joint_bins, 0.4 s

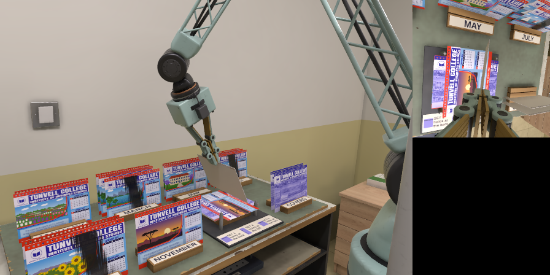R joints -23 24 119 -30 54 48, 596 94 232, -2 -45 -89, -4 -89 45, 0. Torso joints 157. Camera -147 731 498, 76 -62 -20, -63 -78 2

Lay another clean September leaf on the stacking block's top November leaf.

134 130 141 113 111 132 0 128
